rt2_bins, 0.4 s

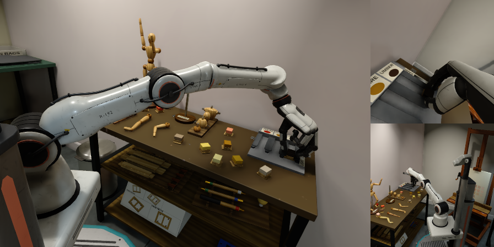R 288 -821 49, -2 -4 -100, -54 -84 4, 32, tips 21 40 177, 34 92 179, 9 94 178, -14 60 80, -31 59 73. Base. Camera -404 -333 450, 90 -7 -43, -3 -99 11

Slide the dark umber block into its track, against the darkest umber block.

0 128 128 146 128 128 128 150 128 123 128 127 134 127 128 133 128 129 127 133 128 128 133 128 128 128
